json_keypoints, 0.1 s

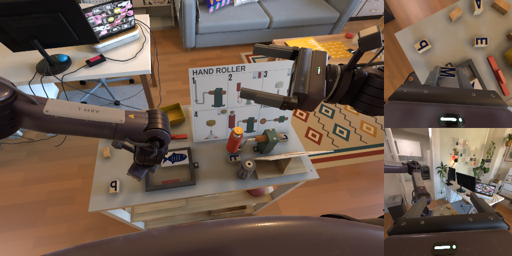R 406 -174 450, 48 87 -7, 87 -47 13, 110. L 396 132 75, 20 32 -92, 84 -54 0, 44. Base. Head -8 56. Camera 125 -12 692, 55 -8 -83, -14 -99 0
{"right": {"points": [348.0, -278.6, 458.1, 348.9, -143.2, 441.1, 462.4, -204.2, 458.0]}, "left": {"points": [371.7, 93.2, 185.9, 423.1, 114.5, 74.9, 369.3, 148.9, 75.0]}, "base": [0.0, 0.0, 0.000], "head": [-0.140, 0.976]}

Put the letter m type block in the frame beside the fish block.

{"right": {"points": [348.0, -278.7, 458.4, 348.8, -143.3, 441.2, 462.4, -204.2, 458.3]}, "left": {"points": [371.2, 77.5, 188.8, 413.8, 109.8, 78.1, 364.3, 131.2, 78.4]}, "base": [-0.1, -0.2, 0.000]}
